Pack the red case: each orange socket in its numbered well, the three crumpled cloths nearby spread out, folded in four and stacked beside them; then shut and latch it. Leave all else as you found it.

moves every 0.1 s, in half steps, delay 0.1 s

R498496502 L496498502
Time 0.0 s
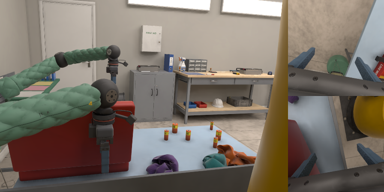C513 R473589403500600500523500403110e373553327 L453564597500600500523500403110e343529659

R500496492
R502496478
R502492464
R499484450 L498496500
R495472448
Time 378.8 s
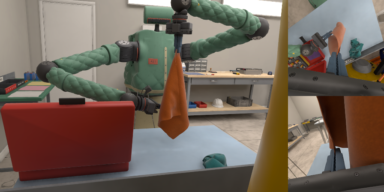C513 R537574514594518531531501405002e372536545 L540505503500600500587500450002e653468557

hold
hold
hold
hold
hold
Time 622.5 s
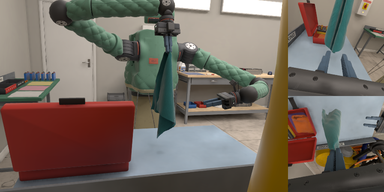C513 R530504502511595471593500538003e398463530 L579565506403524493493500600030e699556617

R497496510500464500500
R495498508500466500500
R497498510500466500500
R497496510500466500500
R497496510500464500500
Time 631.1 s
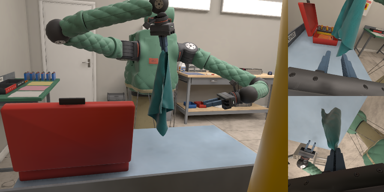C513 R526504515522595521432500573003e394484526 L578565506403524493493500600030e699556617

R497498494500538500500
R497498494500536500500
R497496494500538498500
R494496495500538498500e489494509
R494496495500538500500
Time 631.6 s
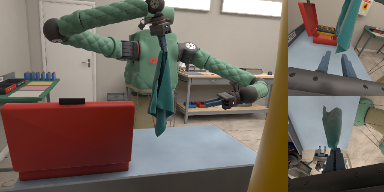C513 R525504513529595512461500592003e390482529 L578565505403524493493500600030e699556617

R494496495500536500500
R497498494498538500500
R495498493498538500500
R495496493500538500500
R494496495500536500500e498490504
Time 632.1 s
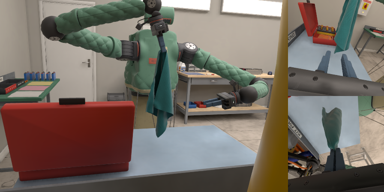C513 R525504511531595502493500600003e387480532 L578565505403524493493500600030e699556617

R494496495500536500500
R494496495500538500500
R494498495500536500500
R495498493498538500500
R495496492498538500500e504488500
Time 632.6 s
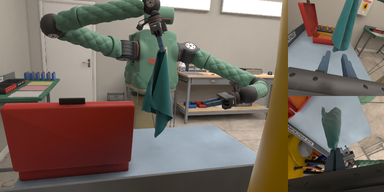C513 R523504509530595491527500596003e385477534 L578565505403524493493500600030e699556617

R495496492500536500500e506484501
R495496493500536500500
R495496492500538500500
R495498492500538500500
R495498490500536500500
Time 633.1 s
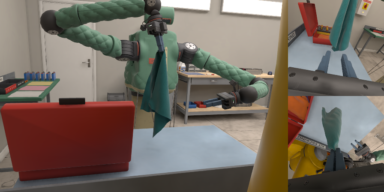C513 R522504506525595482559500581003e385472535 L578565505403524493493500600030e699556617

R497496492498536500500
R495496492498538500500
R493498491500538500500
R493498491500538500500e517486493
R495496492500536500500e517484493
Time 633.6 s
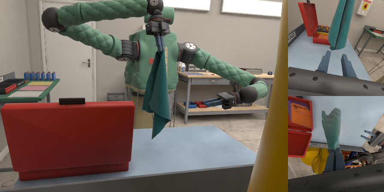C513 R521504503517595474584500555003e388469534 L578565505403524493493500600030e699556617

R495496493500536500500e519490490
R495496493500538500500
R495498493500534500500
R494498495500522500500
hold
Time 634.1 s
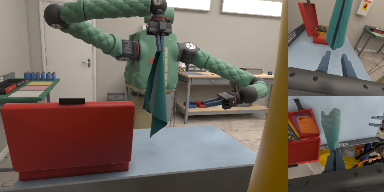C513 R520504500509595470596500528003e391466533 L579565505403524493493500600030e699556617

hold
L498496502
hold
hold
R496498498500516500500
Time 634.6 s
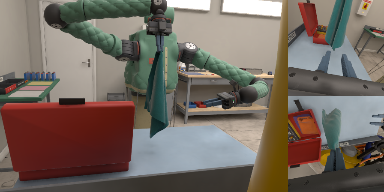C513 R520504500509595470596500528003e391466533 L578565505403524493493500600030e699556617

R495498493500532500500e519488492
R495496493500536500500
R495494493500538500500
R493498493500538500500
R493498493500538500500
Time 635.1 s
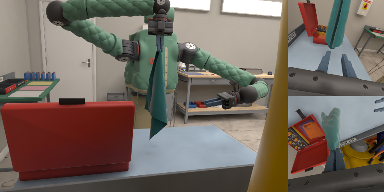C513 R519504497498595469600500491003e395462532 L579565505403524493493500600030e699556617

R493496493500536500500
R493496493500536500500e523488490
R493496491500538500500
R493496491500538498500
R493498491500536498500
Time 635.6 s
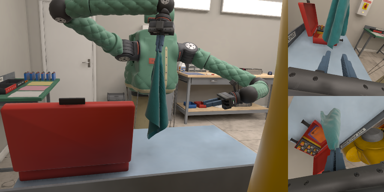C513 R517504495489595472592499461003e399458531 L579565505403524493493500600030e699556617

R491498491502538498500
R493498491502538498500
R493498491500536498500
R493496493500536498500e521494492
R493496493502536498500e521492492
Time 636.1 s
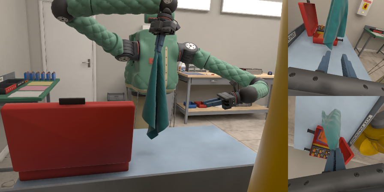C513 R516504492482596478573498432003e402457530 L579565505403524493493500600030e699556617

R493496493502538498500
R493498493500538498500
R495498492500538498500
R495496492502538498500e521496492
R493498493502536498500e522472502
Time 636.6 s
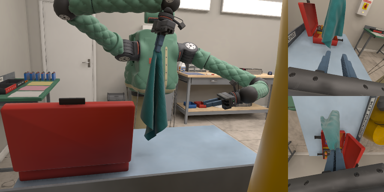C513 R515504489477597487545499410003e405455529 L579565505403524493493500600030e699556617

R493496493500536498500e522468504
R495494493500536498500e522474502
R495498493502536498500e526466506
R495496493502534498500
R495496493500530498500
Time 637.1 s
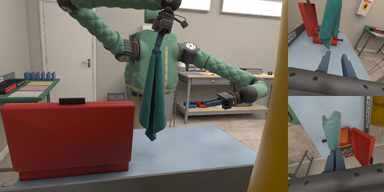C513 R514504487476597497510500400003e408445533 L579565506403524493493500600030e699556617

R494500495500522500500
R496498500500514500500
R498498502500508500500
R498496502
hold
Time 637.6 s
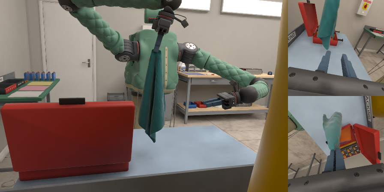C513 R514504486476597500500500400003e409445533 L579565505403524493493500600030e699556617

hold
hold
hold
hold
hold
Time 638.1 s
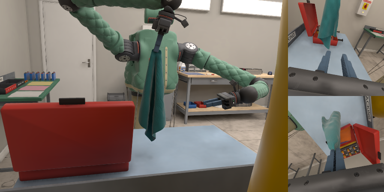C513 R514504486476597500500500400003e409445533 L579565505403524493493500600030e699556617

hold
hold
hold
hold
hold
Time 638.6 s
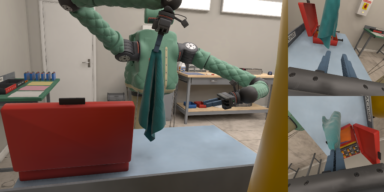C513 R514504486476597500500500400003e409445533 L579565505403524493493500600030e699556617

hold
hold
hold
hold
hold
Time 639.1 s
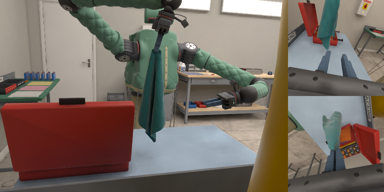C513 R514504486476597500500500400003e409445533 L579565505403524493493500600030e699556617

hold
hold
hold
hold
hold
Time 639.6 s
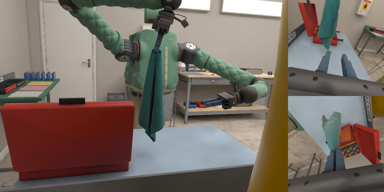C513 R514504486476597500500500400003e409445533 L579565505403524493493500600030e699556617

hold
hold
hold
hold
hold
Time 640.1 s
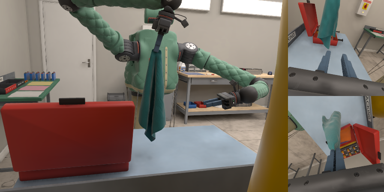C513 R514504486476597500500500400003e409445533 L579565505403524493493500600030e699556617

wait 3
L490498501500498500506
L480500500500494500500
L466502501500490498500
L454502502500488498500
L442502501500486498500e488502475
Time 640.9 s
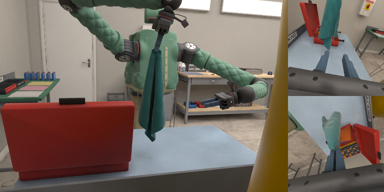C513 R514504486476597500500500400003e409445533 L572566505404525487487500599036e698557615

L434504500500482498500e487498471
L432506498500480498500e487496469
L432506498500480498500e485492463
L430506500500482498500e486480455
L432504500500482498500
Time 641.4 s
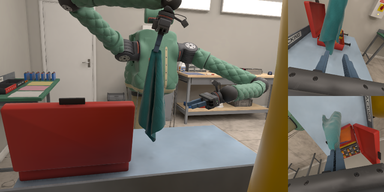C513 R514504486476597500500500400003e409445533 L556568504407526472471500596036e696552607

L438504499500482498500
L442504501500482498500e483454442
L448504501500486498500e480468448
L455502504500490498500e477502464
L459500504500490498500
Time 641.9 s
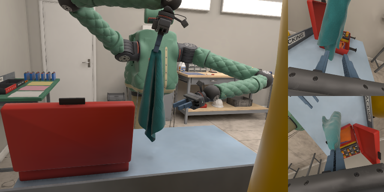C513 R513504486476597500500500400003e409445533 L541570504413527459458500591036e692543595

L472502504500490498500
L480500504
L490498503500496500500
hold
hold
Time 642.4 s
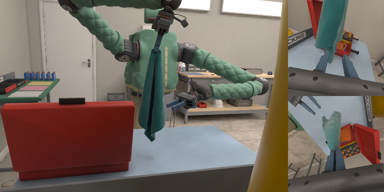C513 R513504486476597500500500400003e409445533 L535571504416528454452500588036e688555596

L498496502
hold
hold
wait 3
L499498506
hold
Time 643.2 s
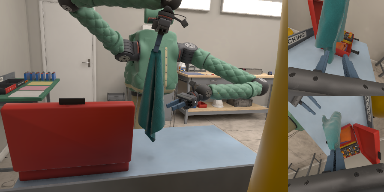C513 R513504486476597500500500400003e409445533 L535571504416528454452500588036e688555596

hold
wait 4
L494498501
L486500497
L479502492
L471506489
